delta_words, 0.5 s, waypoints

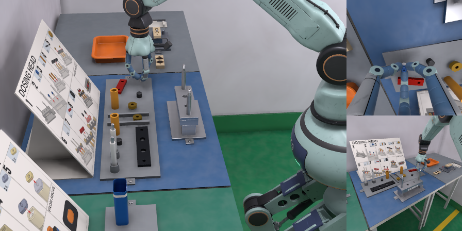R -100 771 1360, 0 100 0, -58 0 -82, 8, tips 0 -13 146, 10 6 146, -10 6 146. Camera 811, 0 56 83, 100 -1 0

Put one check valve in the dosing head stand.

R right 83 up 116 near 99 ccw 5 tipleft 2 close 8t500510495i487493493m513492492
